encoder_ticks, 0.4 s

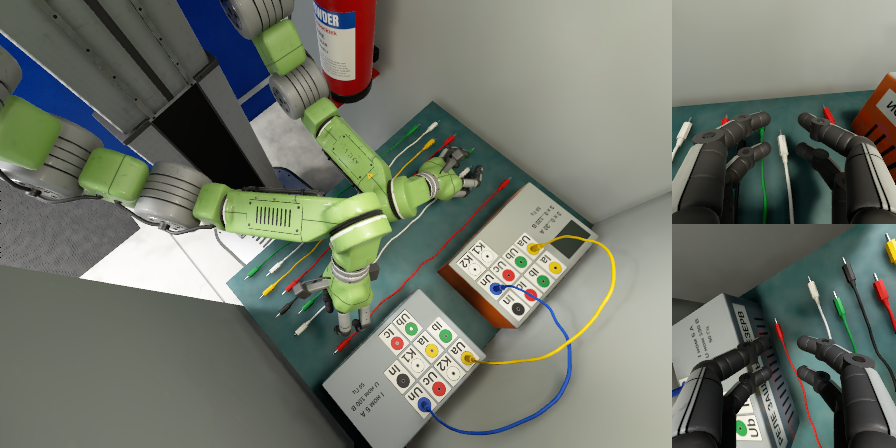R joints -28 -9 61 57 22 -135 -82, 513 -101 114, 21 -40 -89, -84 40 -37, 28, tips 18 -22 147, 18 22 147, -18 22 147, -18 -21 147. L joints -11 -4 22 73 -29 -105 -150, 514 340 55, 23 85 -46, 96 -27 0, 27, tips 18 21 147, 18 -22 147, -18 -22 147, -18 22 147. Torso joints 754. Base. Camera 542 -99 746, -24 19 -95, 76 65 -6
1735,1940,2738,2699,2302,509,1115,28,18,-22,147,18,22,147,-18,22,147,-18,-21,147,1924,2003,2296,2882,1715,858,338,27,18,21,147,18,-22,147,-18,-22,147,-18,22,147,754,0,0,2048

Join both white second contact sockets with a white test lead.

1735,1941,2738,2698,2302,510,1114,28,18,-21,147,18,21,147,-18,21,147,-18,-21,147,1930,2019,2281,2855,1708,878,355,17,18,15,147,18,-17,147,-18,-17,147,-18,16,147,754,0,0,2048
